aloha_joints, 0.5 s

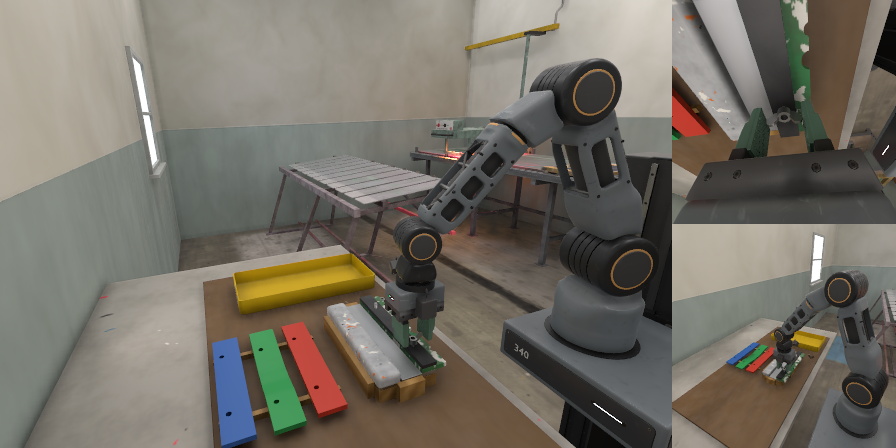R joints 16 16 124 0 41 -106, 412 -97 999, 0 0 -100, -100 -1 0, 41. Torso joints 564. Base. Camera 746 401 1404, -33 -89 -30, -93 36 -3
[0.272, 0.272, 2.163, 0.003, 0.708, -1.852, 0.44, 0.564, 0.000, 0.000, 0.000]

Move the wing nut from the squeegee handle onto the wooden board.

[0.266, 0.245, 2.171, 0.003, 0.726, -1.847, 0.37, 0.564, 0.000, 0.000, 0.000]
